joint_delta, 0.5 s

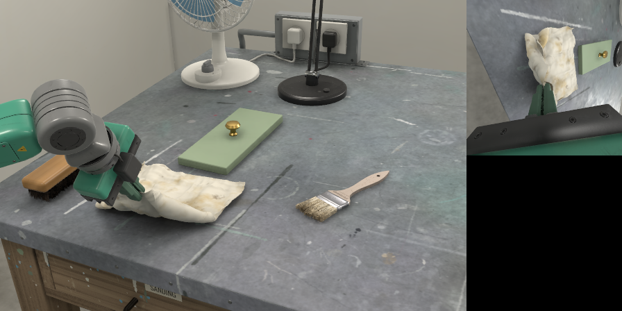R joints 65 59 -90 109 87 -77 39, 436 69 76, -3 56 -83, -3 83 56, 2. Torso joints 232. Base. Camera 959 -566 563, -42 78 -47, 89 45 -5

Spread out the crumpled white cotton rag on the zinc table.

R543474457444490519406498 T501
